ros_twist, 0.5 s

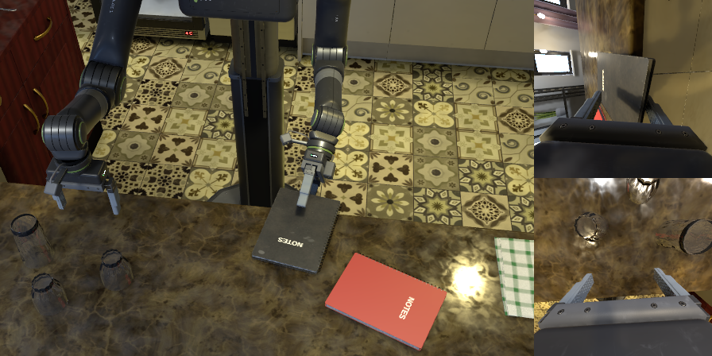R 640 -235 130, 0 0 -100, 0 -100 0, 110. L 485 210 15, 85 -16 -50, -49 9 -87, 76. Camera 1482 295 1175, -67 -12 -73, -15 99 -2

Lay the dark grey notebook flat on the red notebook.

right_twist: {linear: {x: 0.000, y: 0.000, z: 0.000}, angular: {x: 0.00, y: 0.00, z: 0.00}}
right_gripper: {position: 0.110}
left_twist: {linear: {x: -0.004, y: 0.000, z: -0.001}, angular: {x: 0.00, y: 0.00, z: 0.00}}
left_gripper: {position: 0.076}
